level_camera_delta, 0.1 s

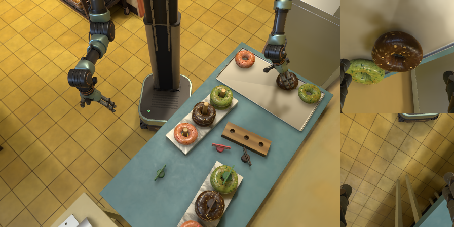R -367 1006 530, 0 100 0, 99 0 -10, 126, tips 0 -75 146, 12 74 147, -12 74 147. L 576 1089 755, 54 84 7, -13 0 99, 126, tips 0 76 145, 12 -74 147, -12 -74 147. Base. Camera 1190, -3 90 44, 100 3 0

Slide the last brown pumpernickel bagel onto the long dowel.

R500500500 L511508501t500497500i500502501m500502501 B500500500
